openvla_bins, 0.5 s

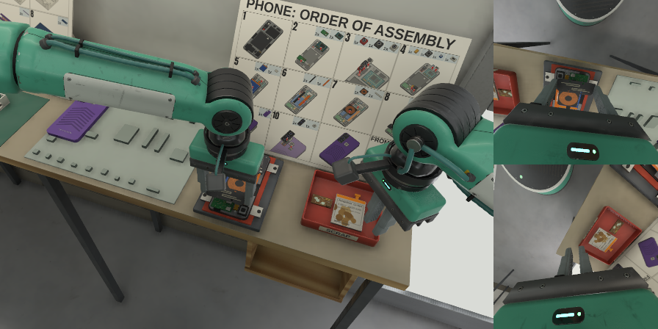R 200 88 571, -4 64 77, -37 -72 58, 13. L -36 48 667, -5 64 77, -95 -26 16, 72. Camera 594, 5 -64 -77

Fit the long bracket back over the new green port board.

128 128 128 128 128 128 31 132 137 127 127 127 127 145
